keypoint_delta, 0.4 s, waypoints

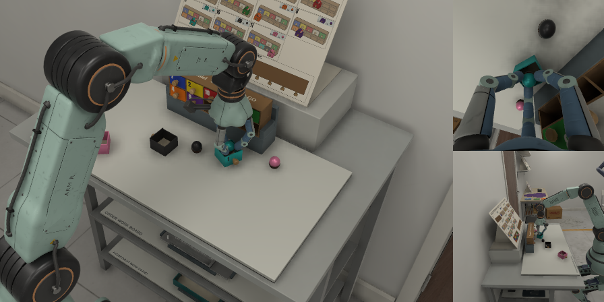R 33 872 914, 1 100 1, 48 -1 88, 21, tips 0 -18 146, 17 10 146, -15 9 146. Base. Camera 1732, 2 70 72, 100 -3 0

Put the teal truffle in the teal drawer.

R500500500496500495503500507t500496500i503502500m497502500 B500500500
